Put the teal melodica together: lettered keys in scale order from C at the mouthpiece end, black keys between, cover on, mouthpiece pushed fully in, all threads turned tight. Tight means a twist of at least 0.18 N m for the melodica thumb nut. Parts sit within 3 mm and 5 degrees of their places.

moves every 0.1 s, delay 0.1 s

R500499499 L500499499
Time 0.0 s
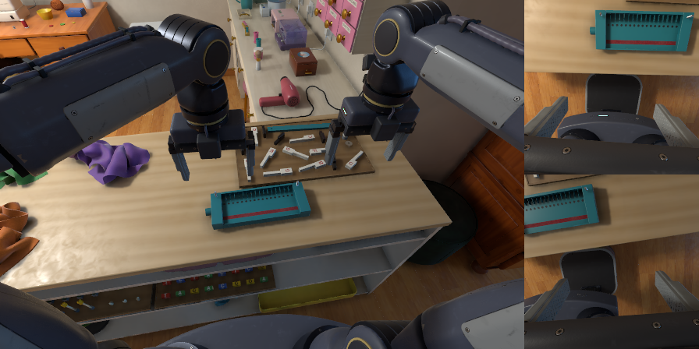C550 R550594338500600500600500510110e579537265 L482596330500600500600500510110e435535267 E494550

R500497499 L500497499
R500490499e500491500 L500490499e500491500
R499481499e500482500 L500481499e500482500
R499474499e500477500 L499475499e500477500
R499474498e500478500 L499474498e500478500
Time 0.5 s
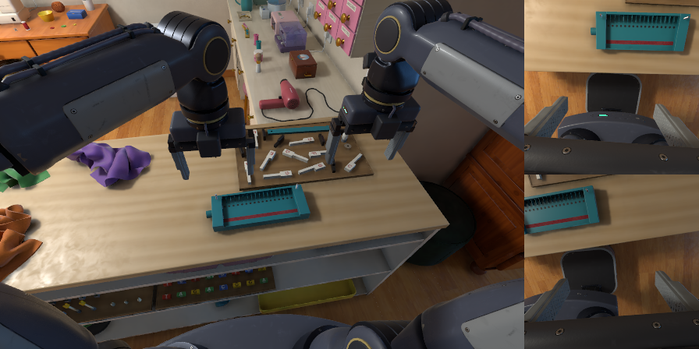C550 R550593338500600500600500510110e579538265 L482595330500600500600500510110e435537267 E494550

R500475499e500478500 L500474499e500478500
R500477499e500478500 L500477499e500478500
R500481499e500478500 L500482499e500478500
R499488499e500482500 L499489499e500482500
hold
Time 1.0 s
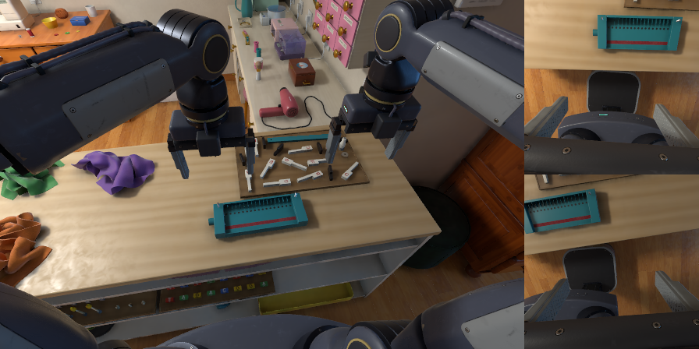C550 R550593338500600500600500510110e579538265 L482595330500600500600500510110e435537267 E494550

L500499499
hold
hold
hold
B500499502
B499497507
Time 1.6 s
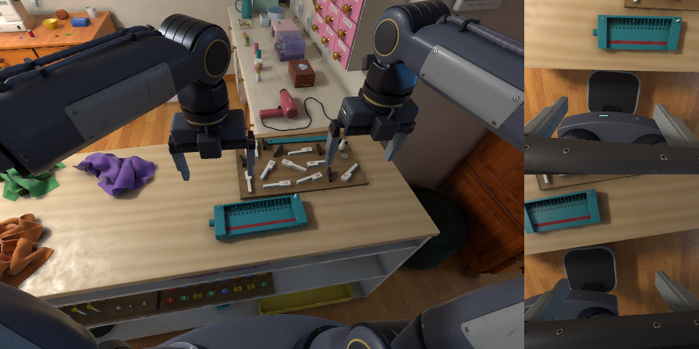C550 R550594338500600500600500510110e579537265 L482596330500600500600500510110e435535267 E494550

B497495514
L500499498 B496492522
B495489530
B494485538
B492482545
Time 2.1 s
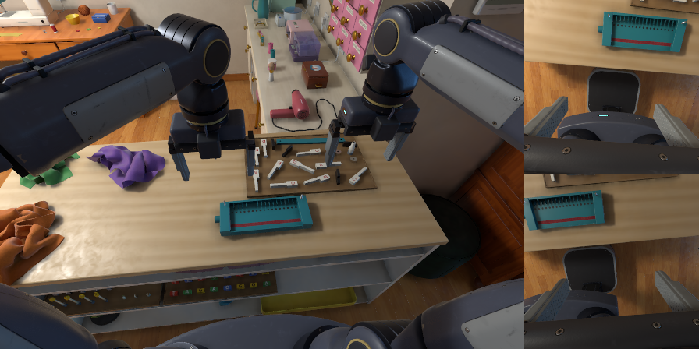C550 R550594338500600500600500510110e579537265 L482596330500600500600500510110e435535267 E494550

B491480552
B490478558
B490476564
B489474568
B488472573
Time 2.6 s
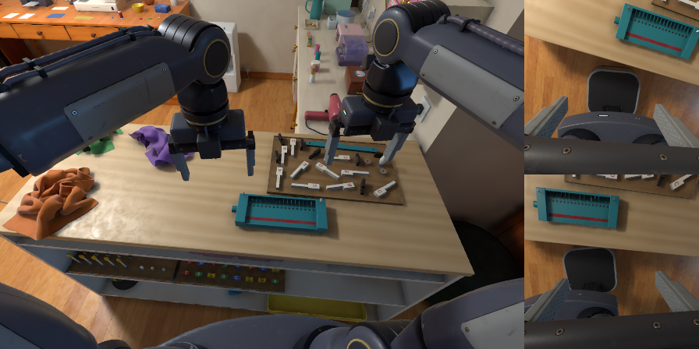C550 R550594338500600500600500510110e579537265 L482596330500600500600500510110e435535267 E494550

B488470577
B488468582
B487467585
B487467585
B486466588
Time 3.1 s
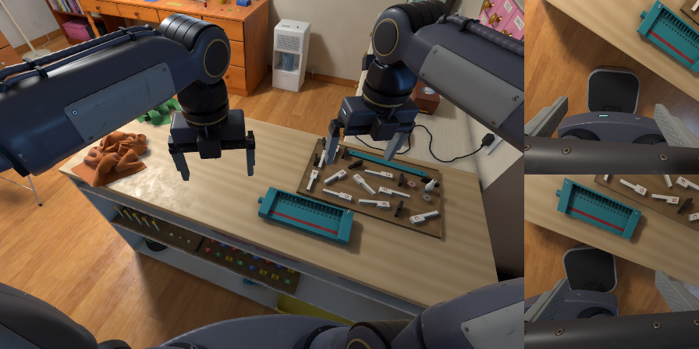C550 R550594338500600500600500510110e578537264 L482596330500600500600500510110e434535269 E494550

B486467588
B486467588
B487467586
B487467584
B487468583
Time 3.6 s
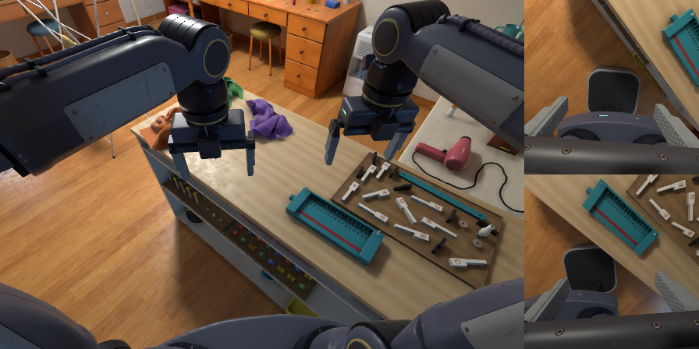C550 R550594338500600500600500510110e578537263 L482596330500600500600500510110e435535270 E494550

R501499498 B488470577
B488470577
B489472572
B490476564
B490477560
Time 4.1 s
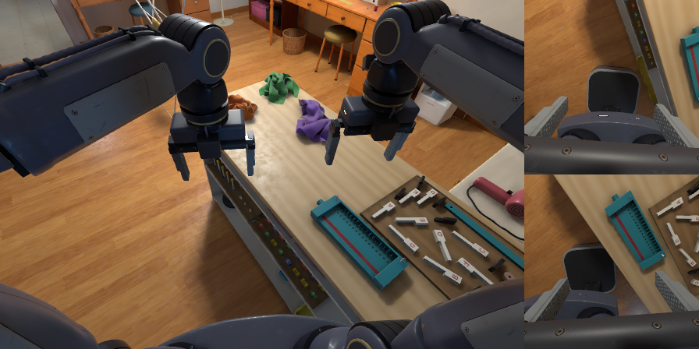C550 R550594338500600500600500510110e578537264 L482596330500600500600500510110e434535269 E494550

B491480554
B492482548
B494485539
B494487532
B495490526
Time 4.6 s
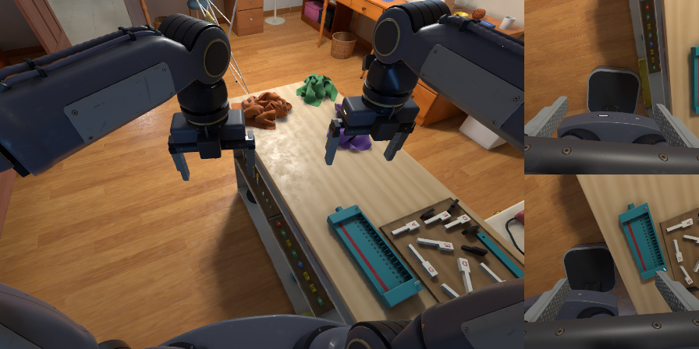C550 R550594338500600500600500510110e578537265 L482596330500600500600500510110e435535268 E494550

B497493518
B499497509
hold
hold
hold
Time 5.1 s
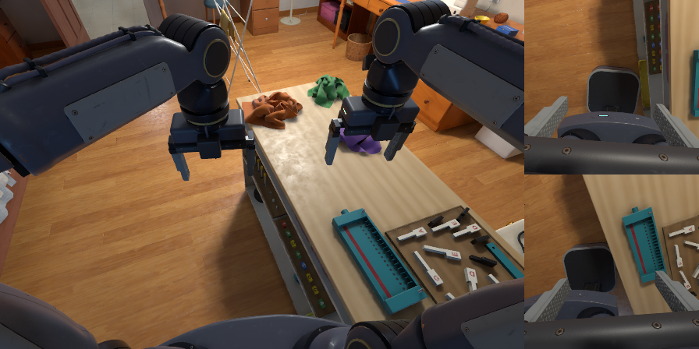C550 R550594338500600500600500510110e579537265 L482596330500600500600500510110e435535267 E494550

hold
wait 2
E493500
E472501
E440502
E406504
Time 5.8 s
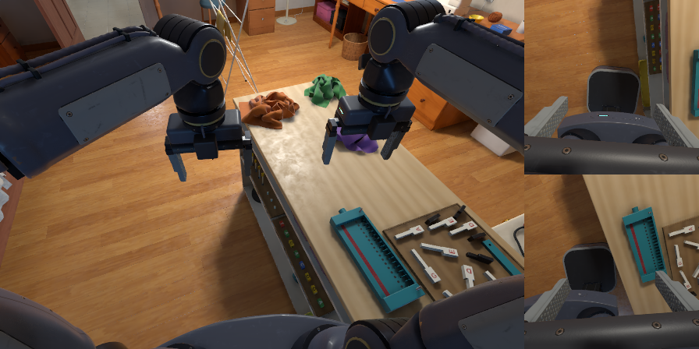C550 R547594339500600500599500513110e578537267 L479596329500600500599500513110e434535265 E493550

E377505
E358505
E351505
E360505
E382504
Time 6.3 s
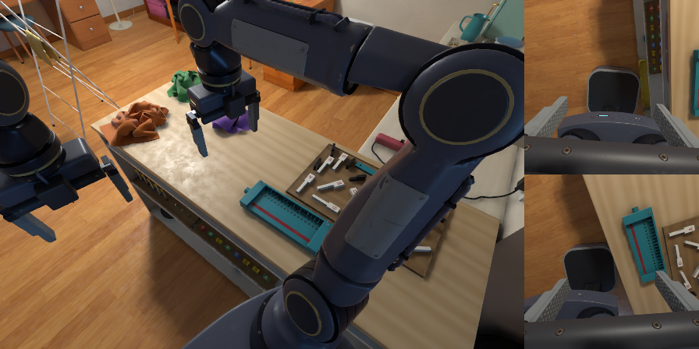C551 R486593347500600500579500561110e549537300 L432595304500600500579500561110e426535226 E462551

E414503
hold
hold
hold
hold
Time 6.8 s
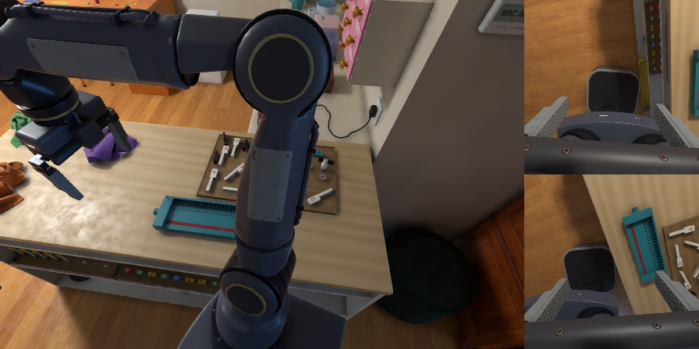C552 R430593324500600500539500592110e508536314 L405595260500600500539500592110e439535189 E433552

hold
hold
hold
R512508510500503500460
R523518521500507500460
R534527532500510500460
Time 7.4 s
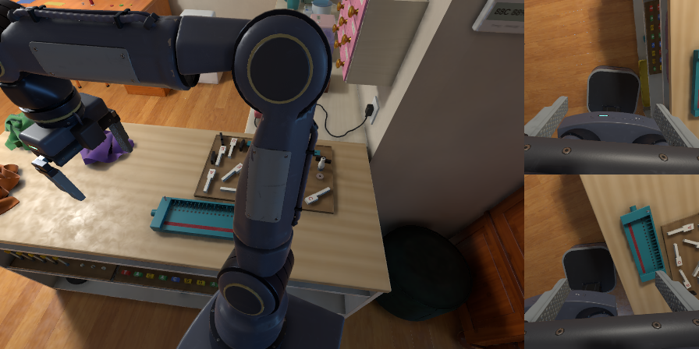C552 R430594324500600500538500592110e508536314 L405595258500600500537500593110e440535188 E432552

R539531536500512500500
R542535540500515500500
R543535540501516500460
R544535542501517500469
R543534541501517500500
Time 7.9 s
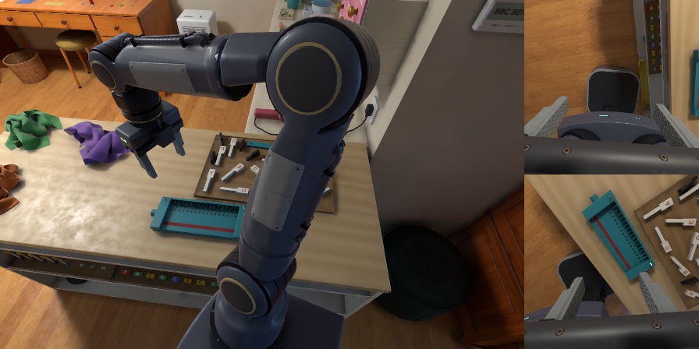C552 R450611343500600499559500581070e518536308 L405595258500600500537500593110e439535188 E432552

R544535541501518500500
R543535540501518500500
R543535541500518500500
R543535541500518500500
R542535541501518500500
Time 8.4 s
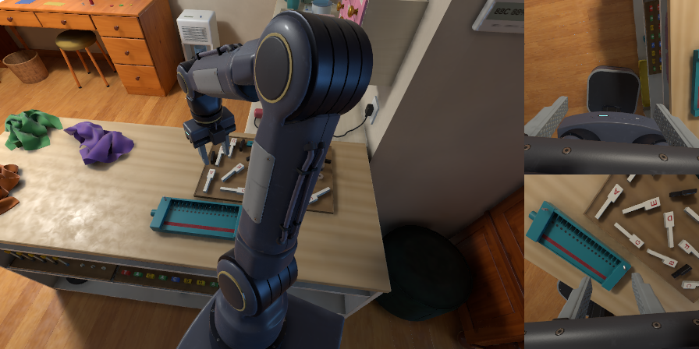C552 R474631367499600499583501556051e515536309 L405595258500600500537500593110e439535188 E432552

R542535541501519499500
R543535542501519499500
R543535542501518500500
R543535542501518500500
R542535541501517500500
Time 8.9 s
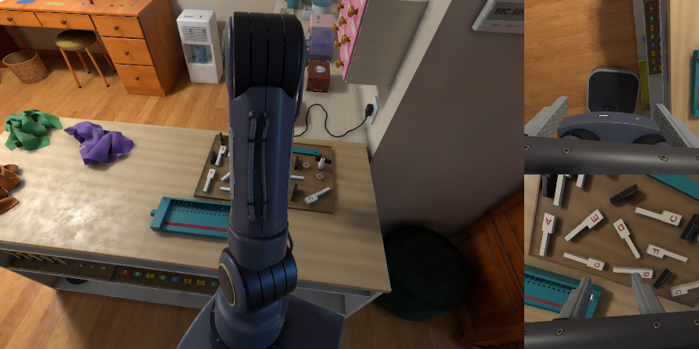C552 R496650388500600500597500525051e503541326 L405595258500600500537500593110e439535188 E432552

R541535541501516500500
R542535541501515500500
R539534539501513500500
R535532534501511500500
R525527525501509500500
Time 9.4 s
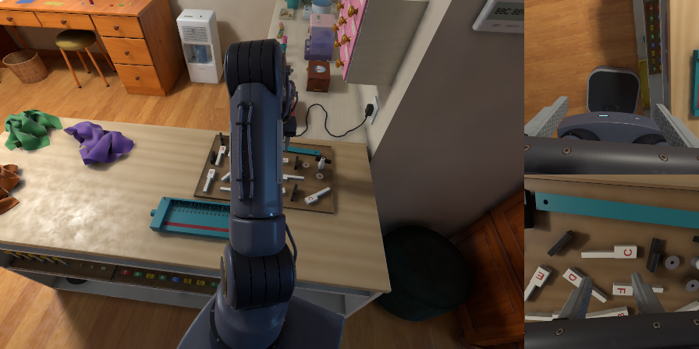C552 R516667407500600500600500501051e500559348 L405595258500600500537500593110e439535188 E432552

R514521515501505500500
R505513507501502500500
hold
hold
hold
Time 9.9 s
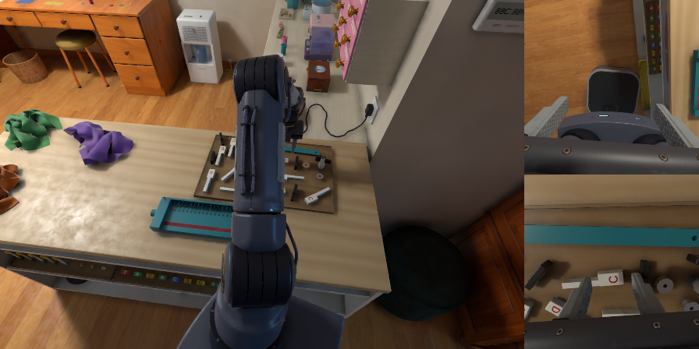C552 R523676415500600500600500492051e503569356 L405595258500600500537500593110e439535187 E432552

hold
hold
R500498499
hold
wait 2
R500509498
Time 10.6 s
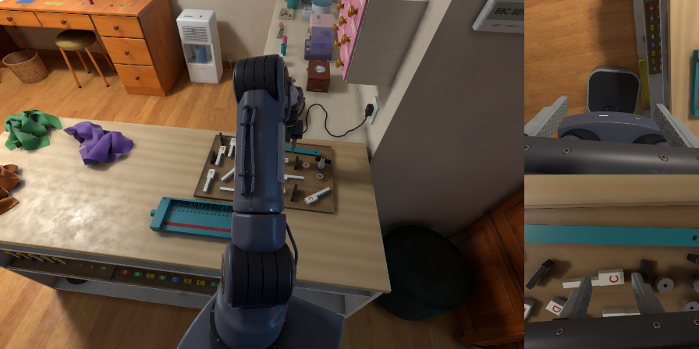C552 R523676415500600500600500492051e502569356 L405595258500600500537500593110e439535187 E432552

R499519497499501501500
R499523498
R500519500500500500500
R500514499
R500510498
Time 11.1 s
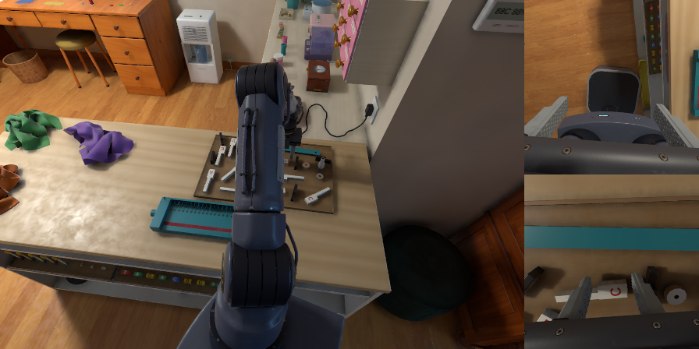C552 R522685415500600499600500492051e503574359 L405595258500600500537500593110e439535187 E432552

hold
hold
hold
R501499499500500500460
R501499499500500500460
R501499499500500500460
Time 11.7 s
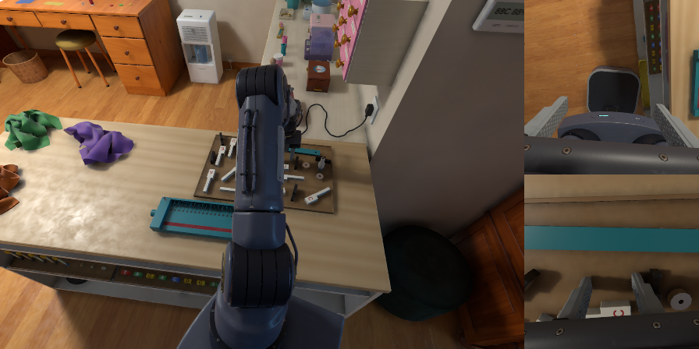C552 R522687415500600499600500492051e503576360 L405595258500600500537500593110e439535187 E432552

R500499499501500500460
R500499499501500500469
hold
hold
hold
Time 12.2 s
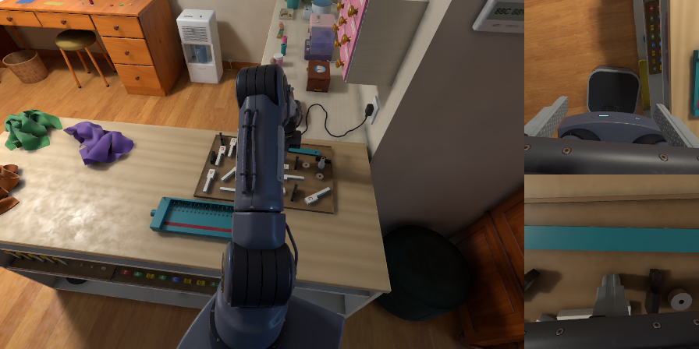C552 R522687415500600500600500492000e503576360 L405595258500600500537500593110e439535187 E432552

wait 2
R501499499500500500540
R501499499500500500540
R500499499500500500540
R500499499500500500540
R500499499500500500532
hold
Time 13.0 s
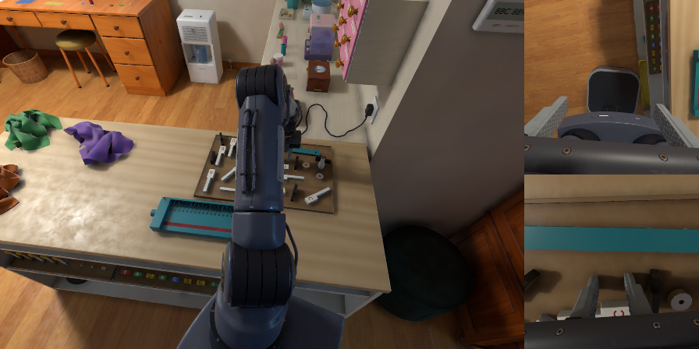C552 R522687415500600500600500492039e503576360 L405595258500600500537500593110e439535187 E432552

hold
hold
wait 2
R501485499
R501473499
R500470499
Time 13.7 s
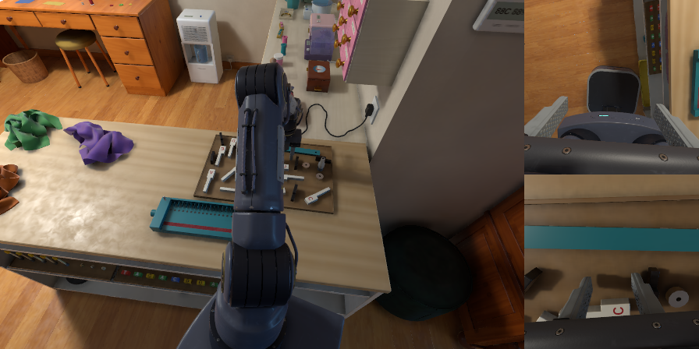C552 R523684415500600500600500492050e503575359 L405595258500600500537500593110e439535187 E432552

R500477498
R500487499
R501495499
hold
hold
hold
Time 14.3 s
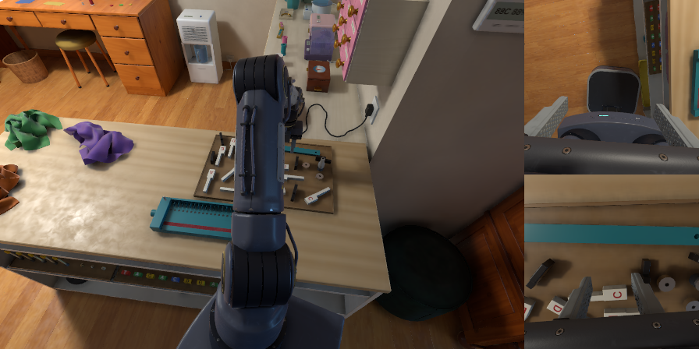C552 R522676415500600500600500492050e502569356 L405595258500600500537500593110e439535187 E432552

hold
hold
R501499499
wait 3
R500496489500501501495
R500494481
R500497480501501500500
R500502484
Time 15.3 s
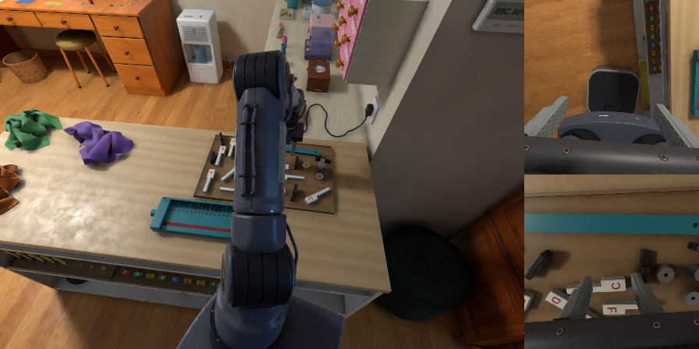C552 R523675410499600500600501491049e503566354 L405595258500600500537500593110e439535187 E432552

R500503490500501500500
hold
hold
hold
hold
R500509499
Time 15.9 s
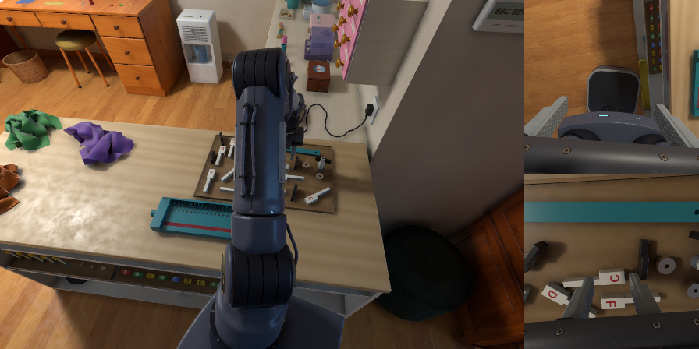C552 R522676407500600500599500490045e503564353 L405595258500600500537500593110e439535187 E432552

R500519499
R500522499500500499500
R500518499
R500514498
R501510498
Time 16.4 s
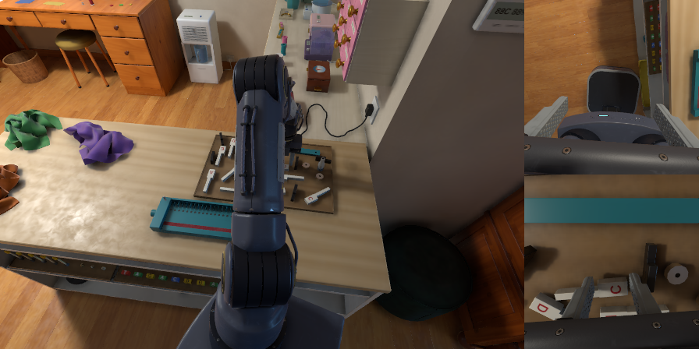C552 R522685407501600500599499490045e502569356 L405595258500600500537500593110e439535187 E432552

R501505499
hold
R500499499
R500499499500500500460
R500499499500500500460
R500499499500500500460
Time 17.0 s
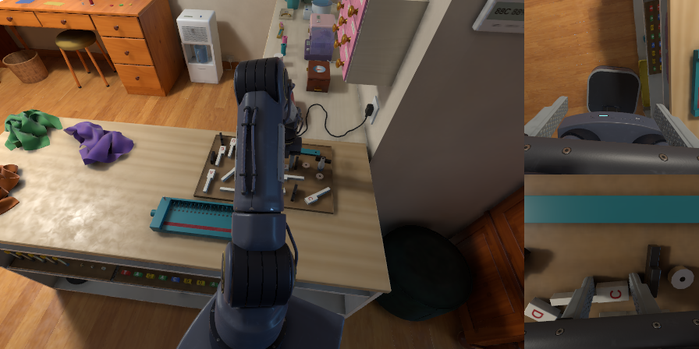C552 R522687407500600500599500490045e503571357 L405595258500600500537500593110e439535187 E432552

R500499499500500500461
hold
R501499499
hold
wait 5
R499485498500501500500
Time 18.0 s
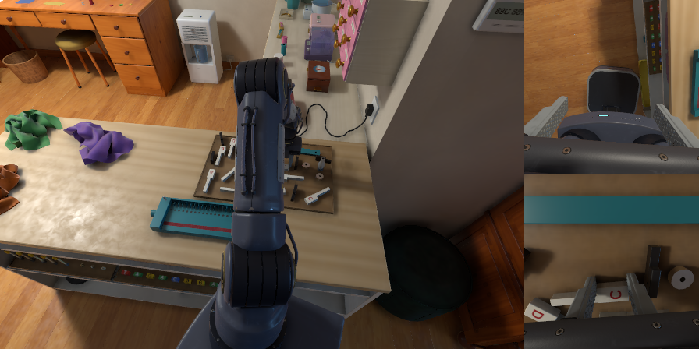C552 R522687407501600500599499490039e503571357 L405595258500600500537500593110e439535187 E432552

R495471495500503500500
R480467485501510500500
R463475473500518500500
R451486465500523500500
R446494462500525501500
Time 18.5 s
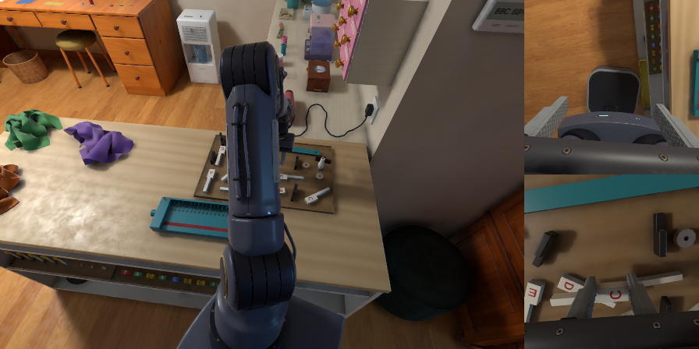C552 R512676400501600500596500472039e498561350 L405595258500600500537500593110e439535188 E432552

R446499462500527501500
R447500462499528500500
R446499461499529500500
R446499461500530500500
R446499462500530500500
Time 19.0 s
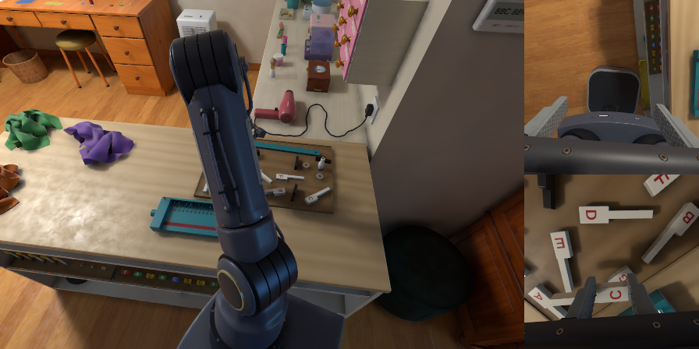C552 R483676380501600500571500430039e483552338 L405595258500600500537500593110e439535188 E432552

R445499461500530500500
R446499461500530501500
R446499461500529501500
R445500461500528500500
R446500462500526500500
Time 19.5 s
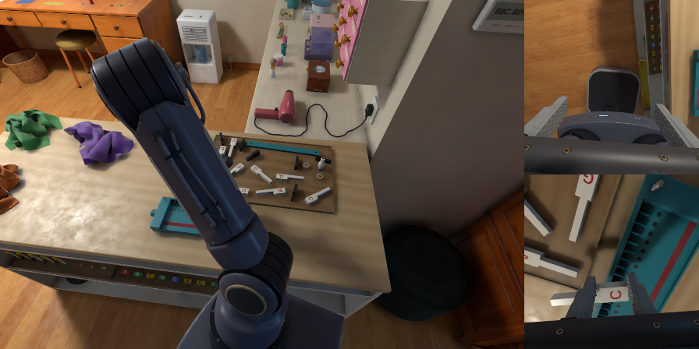C552 R458676362500600500530500405039e464549323 L405595258500600500537500593110e439535188 E432552

R450500465500523501500
R457501469500519501500
R467506476500513501500
R479510485500508500500
R490508493
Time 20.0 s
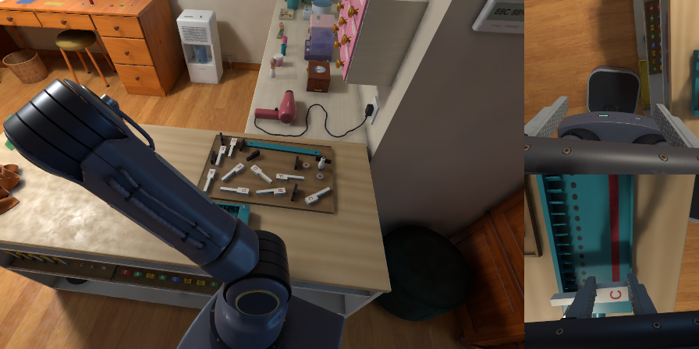C552 R433677345500600500492500400039e448553306 L405595258500600500537500593110e440535188 E432552

hold
R501500499500500501500
hold
hold
hold
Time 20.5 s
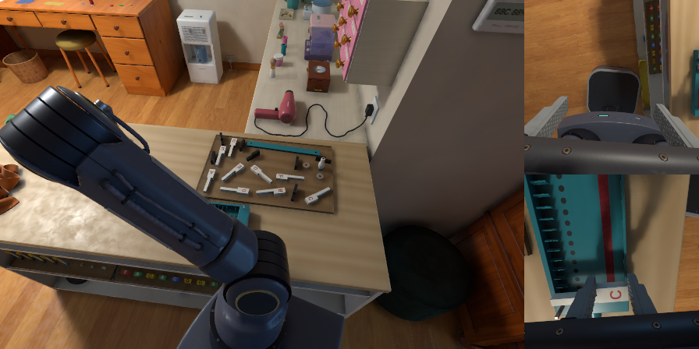C552 R431679344500600500490500401039e446554305 L405595258500600500537500593110e440535188 E432552

hold
R500501500500500499500
R500503500499501499500
R500505501
R501506501
R500506501
R500506500500501500500
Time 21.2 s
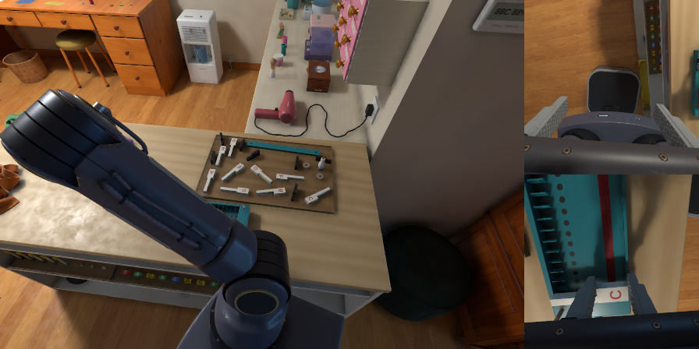C552 R431681345501600499489499401039e444556306 L405595258500600500537500593110e440535188 E432552

R500506500500502500500
R500506499
R500503499500501500500
R500501499
hold
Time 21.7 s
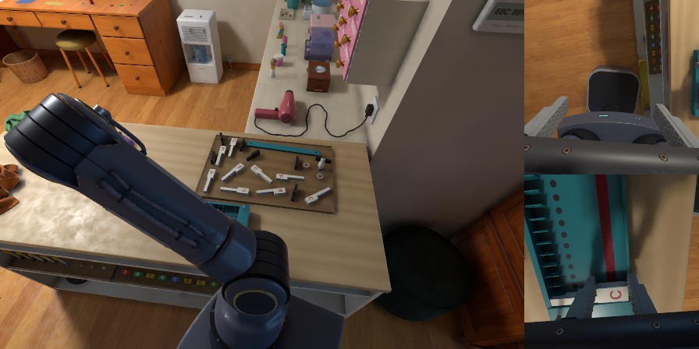C552 R431684345501600498487499401039e443558307 L405595258500600500537500593110e440535188 E432552

hold
R500500500501500500510
R500500500501500500507
hold
hold
hold
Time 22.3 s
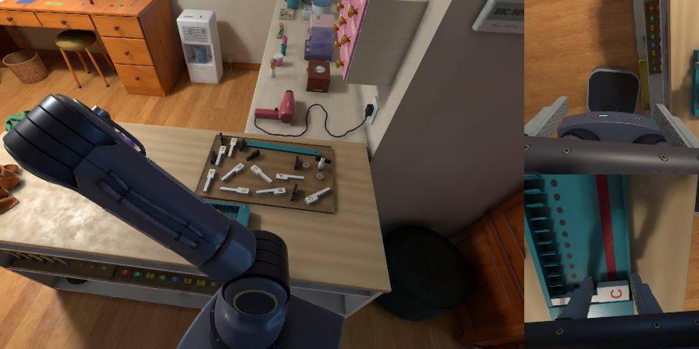C552 R431684345501600499487499401047e442558307 L405595258500600500537500593110e440535188 E432552

hold
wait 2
R502487501500498500500
R504475506500495500500
R512472522500488500500
R521479539500480500472
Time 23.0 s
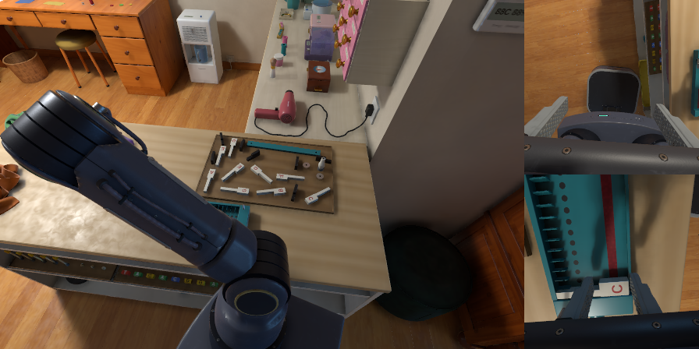C552 R431679346501600499490499401046e445555306 L405595258500600500537500593110e440535188 E432552

R527488551500474500500
R529495557500471500500
R530498557500469500500
R529499556500468500500
R530498557501466501500
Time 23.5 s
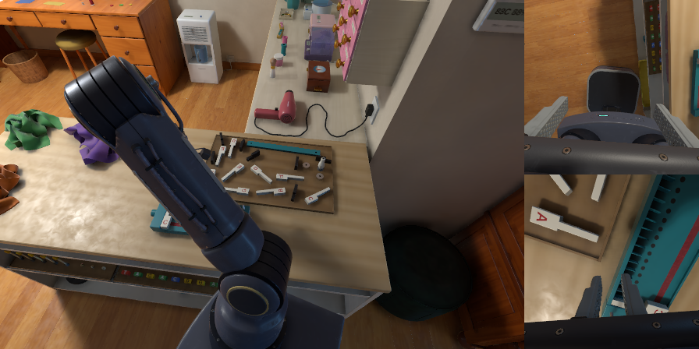C552 R444674371501600499534499406018e456555323 L405595258500600500537500593110e440535188 E432552

R530498556500466501500
R530498557500466501500
R528499555500467500500
R529498556501468500500
R528498555501470501500
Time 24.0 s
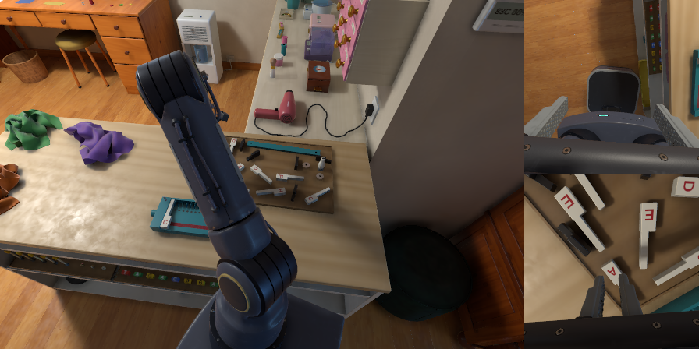C552 R459673401501600499582499442018e468563343 L405595258500600500537500593110e440535187 E432552

R527499551500474501500
R524501544500478500500
R517505532501485500500
R511508521501490500500
R505506509
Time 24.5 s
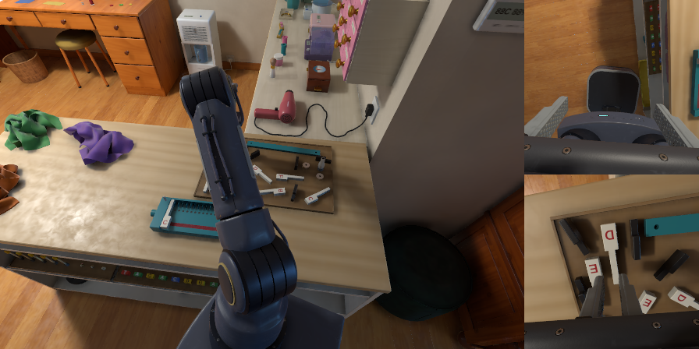C552 R471674425501600500598499481018e478577357 L405595258500600500537500593110e439535187 E432552

hold
hold
hold
hold
R500509498500500501500
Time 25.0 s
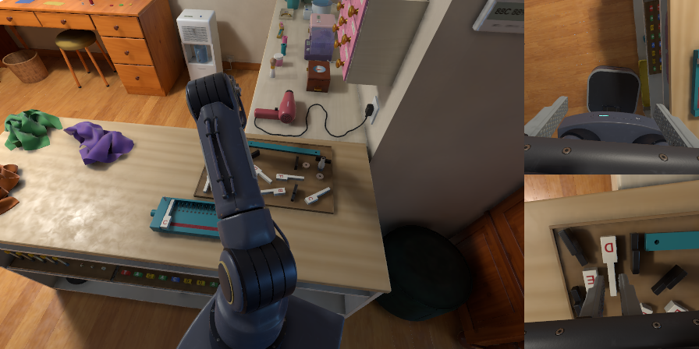C552 R472676428501600500599499485018e478580359 L405595258500600500537500593110e439535187 E432552

R500518496
R500522496
R499519497
R500514499
R500510499
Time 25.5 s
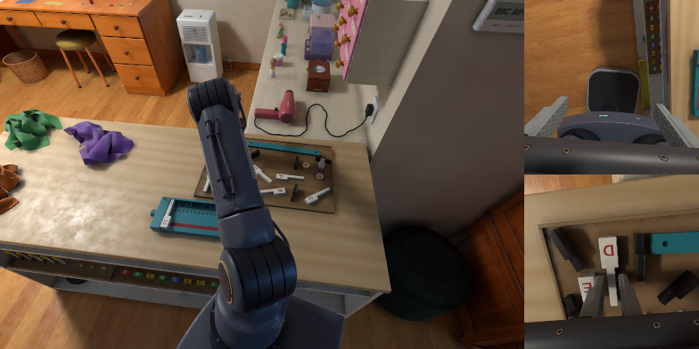C552 R472684427500600500599500485018e478584360 L405595258500600500537500593110e439535187 E432552

R500504499
hold
hold
R501499499501500500482
hold
